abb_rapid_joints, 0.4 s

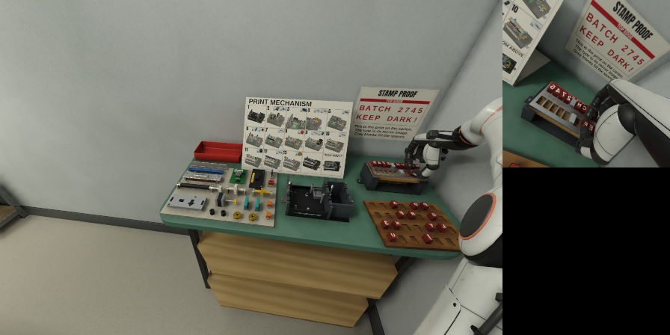R joints 25 25 70 6 63 -57, 734 -217 84, 0 0 -100, 99 11 0, 8, tips 24 46 155, 25 86 157, 9 63 90, -15 61 80, -31 59 73. Torso joints 304. Base. Camera 25 180 535, 77 22 -60, 28 -96 0
MoveAbsJ [25.0,25.3,70.3,6.0,63.0,-57.3], vmax, fine, tool0;
g_MoveTo 7.9;
Set_thumb [24.4,45.8,154.8];
Set_index [25.3,86.5,156.8];
Set_middle [8.9,63.5,89.6];
Set_ring [-14.6,60.6,80.2];
Set_little [-31.3,58.9,73.0];
Set_torso [303.6];
Set_base [0.0,0.0,0.0];

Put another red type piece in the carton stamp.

MoveAbsJ [25.2,25.0,70.3,5.9,63.4,-57.5], vmax, fine, tool0;
g_MoveTo 7.8;
Set_thumb [24.4,45.5,154.9];
Set_index [25.3,88.1,156.8];
Set_middle [8.9,61.7,103.8];
Set_ring [-13.5,56.8,89.2];
Set_little [-29.5,55.7,81.2];
